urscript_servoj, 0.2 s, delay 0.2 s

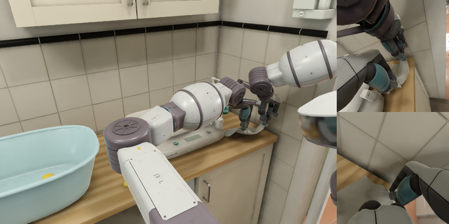R joints -2 130 24 111 85 -86 134, 677 -484 107, 3 0 -100, 0 -100 0, 0, tips 20 50 151, 26 66 153, 9 56 78. L joints 125 3 -87 85 76 -50 26, 702 -377 108, 1 -15 -99, -47 87 -13, 0, tips 21 -46 154, 25 -63 155, 9 -56 79. Torso joints 324. Camera 82 358 625, 78 -44 -44, -50 -86 -3
servoj([-0.0351, 2.2621, 0.4127, 1.9333, 1.4798, -1.5031, 2.3429]) # right
rq_move(255) # right
set_thumb([0.020, 0.050, 0.151]) # right
set_index([0.026, 0.066, 0.153]) # right
set_middle([0.009, 0.056, 0.078]) # right
servoj([2.1786, 0.0473, -1.5185, 1.4830, 1.3203, -0.8808, 0.4601]) # left
rq_move(255) # left
set_thumb([0.021, -0.046, 0.154]) # left
set_index([0.025, -0.063, 0.155]) # left
set_middle([0.009, -0.056, 0.079]) # left
set_torso([0.324])

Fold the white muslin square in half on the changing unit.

servoj([0.1657, 2.1980, 0.3813, 2.0457, 1.5150, -1.6138, 2.3006]) # right
set_thumb([0.024, 0.066, 0.144]) # right
set_index([0.028, 0.051, 0.147]) # right
servoj([2.2601, 0.0835, -1.4598, 1.6273, 1.3641, -0.9858, 0.5529]) # left
set_thumb([0.024, -0.072, 0.144]) # left
set_index([0.030, -0.039, 0.144]) # left
